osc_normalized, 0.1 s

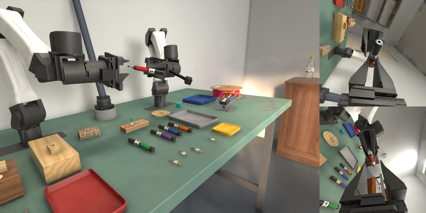R 261 -40 235, 10 99 -4, 17 2 98, 40. L 293 35 221, 4 -99 9, 18 10 98, 15. Camera 764 -372 260, -70 66 -26, 70 72 -4

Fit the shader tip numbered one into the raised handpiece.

[0.061, -0.077, -0.001, -0.002, -0.001, -0.079, -0.06, -0.006, 0.041, 0.004, -0.016, 0.034, 0.045, 0.88]
